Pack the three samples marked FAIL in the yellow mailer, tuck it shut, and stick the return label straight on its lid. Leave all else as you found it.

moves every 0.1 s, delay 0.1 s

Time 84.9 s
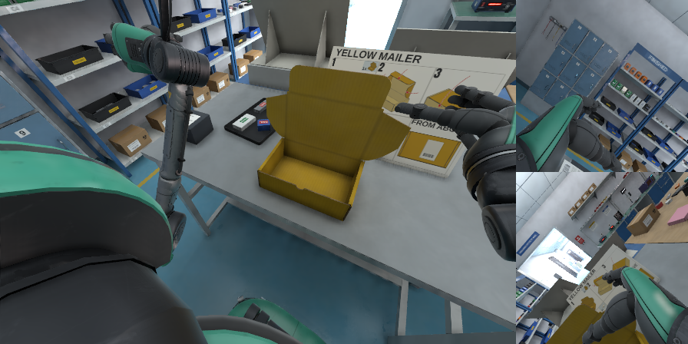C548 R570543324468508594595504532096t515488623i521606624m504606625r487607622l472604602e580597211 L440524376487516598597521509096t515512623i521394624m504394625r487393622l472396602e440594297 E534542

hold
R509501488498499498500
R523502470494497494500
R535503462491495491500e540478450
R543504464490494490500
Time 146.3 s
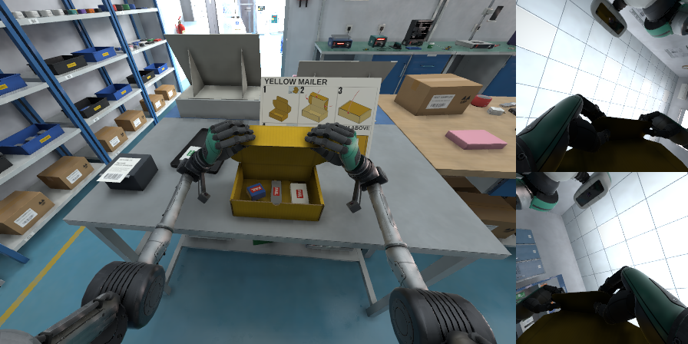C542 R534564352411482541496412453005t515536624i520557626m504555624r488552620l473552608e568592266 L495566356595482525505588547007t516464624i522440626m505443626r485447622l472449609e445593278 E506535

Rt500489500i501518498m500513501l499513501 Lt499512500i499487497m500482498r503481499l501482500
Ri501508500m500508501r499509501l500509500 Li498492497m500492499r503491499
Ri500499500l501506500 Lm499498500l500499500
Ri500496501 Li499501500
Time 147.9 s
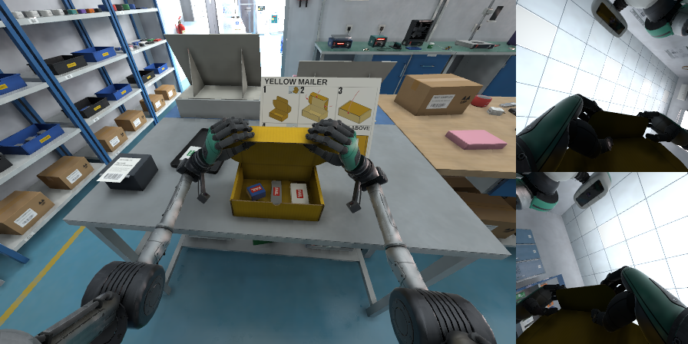C542 R534565352411482541496411454031t515524624i521570626m504570625r487571622l472572610e568592266 L495566356595482524505589546033t515477625i521429626m504429625r487429621l473427609e445593277 E506535

R522493499485501501500 L479493504485500502500
R525492499483501502500e517508483 L475492504482500501500
R523492500482500502500 L476493504481500501500i500503499e480507485
R520493501481500502500 L479493504481499502500
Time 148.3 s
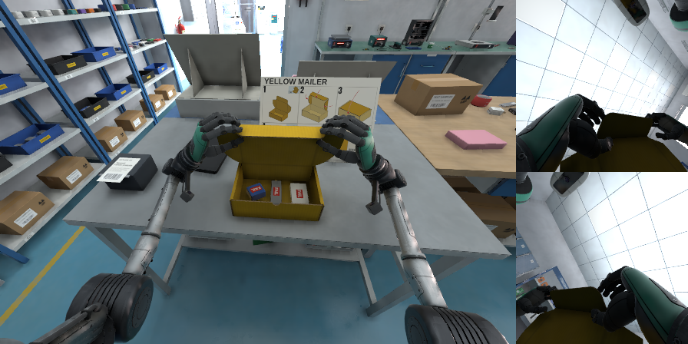C542 R544562352411490545498403474031t515524624i521570626m504570625r487571622l472572610e573595261 L486564358596490527502597526032t515477625i522431625m504429625r487429621l473427609e440595273 E506535

R515493501481500502500 L484493504481499502500i499502500
R511494501481500502500 L488494504481500501500i499500500
R509494502482501502500 L492494503481500501500i500497501
R508495502482501502500 L493494503482500502500
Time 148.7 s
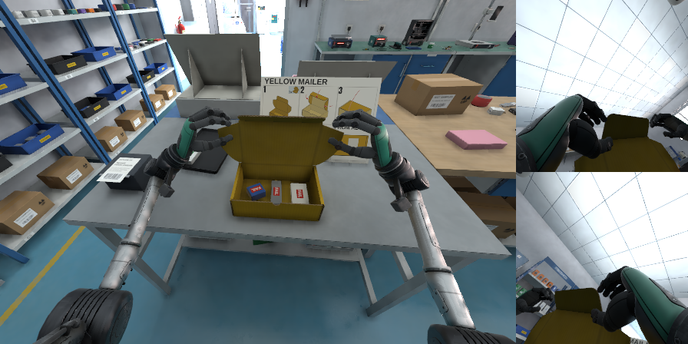C542 R550560353411501545500400503031t515524624i521570626m504570625r487571622l472572610e579597254 L480562360596501529500600497031t515477625i521433625m504429625r487429621l473427609e432597268 E506535

R507494502482500502500 L493494503482500502500i500497500
R507495502481500502500 L493494503481500502500e477496492
R508495502481501502500 L493495503481500502500i500499500e474494493
R508495502482501502500 L493495504482499502500e474492494
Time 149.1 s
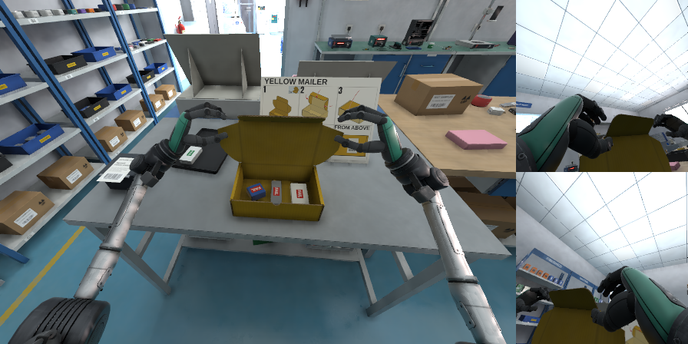C542 R553558354411511544503405530031t515524624i521570626m504570625r487571622l472572610e586596249 L477560361596512526497595470032t515477625i521430625m504429625r487429621l473427609e424597264 E506535

R507494502482500502500 L494495504482499502500e474489496
R507495502481500501500 L493494504482500502500e472486497
R508495502481500501500 L493495503481500502500e470482499
R508495502482500502500 L493495503481500502500e469479500
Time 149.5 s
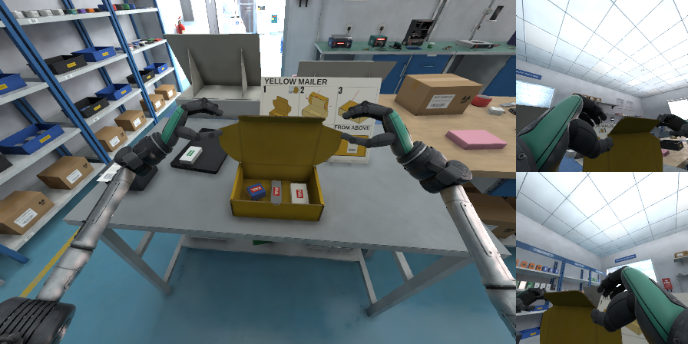C542 R556556355410521539505417555031t515524624i521570626m504570625r487571622l472572610e596592245 L474558363595521522494583445033t515477625i521429625m504429625r487429621l473427609e412592262 E506535

R508495503482501502500 L493494504482500502500e470475501
R508495503481501502500 L493495504481499502500e471471502
R508495503481501501500 L494495504481499502500e471468503
R508497503481501501500 L494497505482499502500e473466504
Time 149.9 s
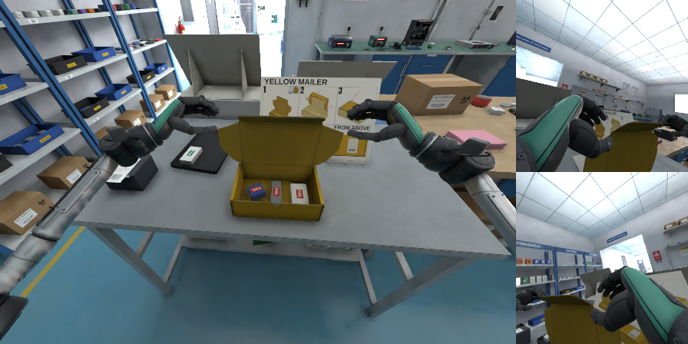C542 R559554356410528533507435576031t515524624i521570626m504570625r487571622l472572610e609582243 L471556364594529516493564424033t515477625i521429625m504429625r487429621l473427609e399582263 E506535

R508500504482502500500 L493499506482498503500e476464505
R508501506482504499500 L493501507482496505500
R508505506482506498500e521459500 L494505508483494506500
R507507507483507496500e517462501 L495507509484493507500
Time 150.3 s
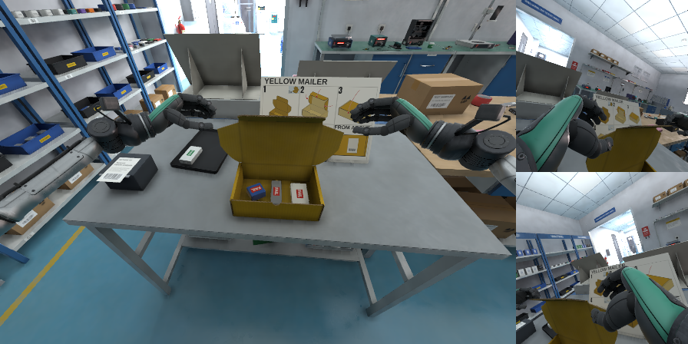C542 R563554358411537528511458590031t515524624i521570626m504570625r487571622l472572610e619568243 L468556367592537511494542409033t515477625i521429625m504429625r487429621l473427609e389566265 E506535

R507509508484508495500 L495509509485492508500
R506512509484509494500 L495511510486491508500
R506512509485510494500 L496513510486490509500
R506512509485511494500 L497513510486490509500
